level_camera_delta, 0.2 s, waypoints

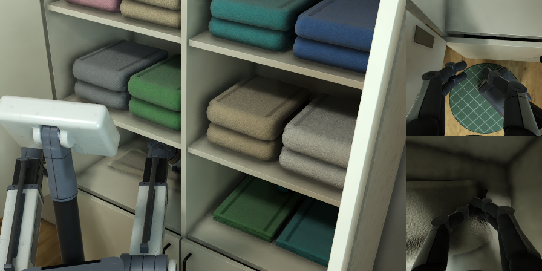R -4 1130 1628, 52 77 38, 82 -32 -49, 0, tips 0 -5 143, 12 2 144, -12 10 146. L -467 1079 1489, 20 93 31, 84 0 -54, 26, tips 0 22 145, 12 -21 147, -12 -21 147. Camera 2026, 1 51 86, 100 -2 0

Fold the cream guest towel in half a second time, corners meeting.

R502511498500500500501t500508496i500497499m500490496 L500500500500500500500t500500500i500500500m500500500
